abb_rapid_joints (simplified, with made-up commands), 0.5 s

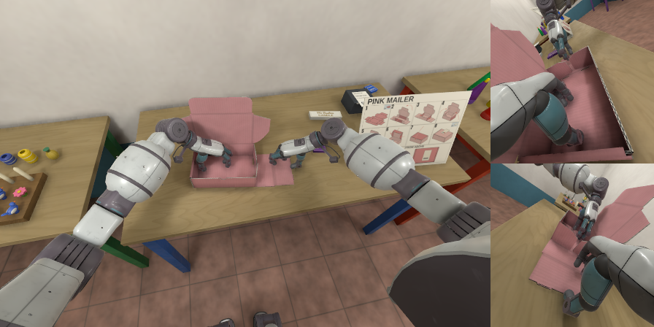R joints 30 46 -35 86 97 -59 -72, 596 -255 797, 6 21 -98, 23 95 21, 39, tips 22 16 141, 23 96 142, 8 55 93. L joints 39 23 -40 84 65 -72 -53, 636 30 802, 1 0 -100, -12 99 0, 75, tips 21 -11 153, 29 -110 155, 6 -103 154. Torso joints 562. Base. Head -9 54. Camera 102 -13 1533, 58 -9 -81, -16 -99 0
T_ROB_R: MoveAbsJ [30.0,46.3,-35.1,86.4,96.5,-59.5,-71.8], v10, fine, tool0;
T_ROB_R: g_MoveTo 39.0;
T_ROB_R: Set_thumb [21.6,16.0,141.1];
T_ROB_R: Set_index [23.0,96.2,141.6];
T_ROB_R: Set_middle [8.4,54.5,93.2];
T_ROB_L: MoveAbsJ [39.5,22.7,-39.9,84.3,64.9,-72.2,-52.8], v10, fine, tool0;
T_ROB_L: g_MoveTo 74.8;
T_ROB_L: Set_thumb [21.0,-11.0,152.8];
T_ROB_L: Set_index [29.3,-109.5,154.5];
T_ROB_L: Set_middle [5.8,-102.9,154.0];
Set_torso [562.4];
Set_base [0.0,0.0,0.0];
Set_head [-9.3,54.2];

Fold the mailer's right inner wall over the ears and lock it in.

T_ROB_R: MoveAbsJ [28.5,45.5,-32.0,85.2,102.0,-60.0,-76.7], v30, fine, tool0;
T_ROB_R: g_MoveTo 22.7;
T_ROB_R: Set_thumb [23.9,21.9,139.9];
T_ROB_R: Set_index [22.8,96.2,141.7];
T_ROB_R: Set_middle [8.4,54.5,93.1];
T_ROB_L: MoveAbsJ [39.3,22.6,-40.1,83.1,64.7,-71.5,-54.0], v40, fine, tool0;
T_ROB_L: g_MoveTo 60.0;
T_ROB_L: Set_thumb [22.0,-19.5,152.8];
T_ROB_L: Set_index [29.3,-102.5,154.5];
T_ROB_L: Set_middle [6.2,-102.1,154.6];
Set_torso [560.0];
Set_base [0.0,0.2,0.0];
